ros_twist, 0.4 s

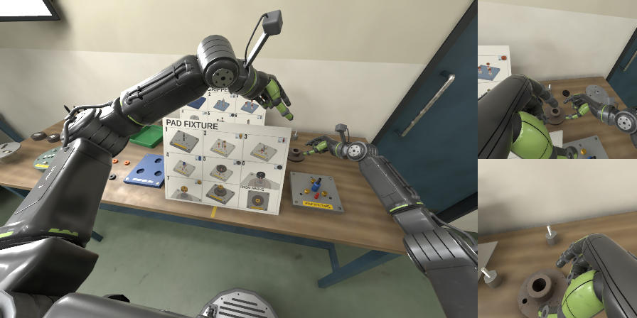R 704 -192 968, 20 72 -66, 96 -27 0, 37, tips 15 11 125, 15 83 125, 6 43 75, -10 40 66, -22 39 60. L 523 -45 1234, 0 -73 -69, -100 -1 0, 40, tips 15 -9 124, 15 -85 125, 6 -43 74, -10 -40 66, -22 -39 59. Base. Head 10 44. Camera 106 14 1431, 71 13 -69, 17 -98 0

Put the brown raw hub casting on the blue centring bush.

right_twist: {linear: {x: 0.020, y: 0.028, z: -0.020}, angular: {x: -0.01, y: 0.01, z: -0.11}}
right_gripper: {position: 0.037}
right_thumb: {thumb_x: 0.000, thumb_y: 0.000, thumb_z: 0.000}
right_index: {index_x: 0.000, index_y: 0.000, index_z: 0.000}
right_middle: {middle_x: 0.000, middle_y: 0.000, middle_z: 0.000}
right_ring: {ring_x: 0.000, ring_y: 0.000, ring_z: 0.000}
right_little: {little_x: 0.000, little_y: 0.000, little_z: 0.000}
left_twist: {linear: {x: 0.000, y: 0.000, z: 0.000}, angular: {x: 0.00, y: 0.00, z: 0.00}}
left_gripper: {position: 0.040}
left_thumb: {thumb_x: 0.000, thumb_y: 0.000, thumb_z: 0.000}
left_index: {index_x: 0.000, index_y: 0.000, index_z: 0.000}
left_middle: {middle_x: 0.000, middle_y: 0.000, middle_z: 0.000}
left_ring: {ring_x: 0.000, ring_y: 0.000, ring_z: 0.000}
left_little: {little_x: 0.000, little_y: 0.000, little_z: 0.000}
cmd_vel: {linear: {x: 0.000, y: 0.000}, angular: {z: 0.000}}
head: {pan: 0.00, tilt: 0.00}
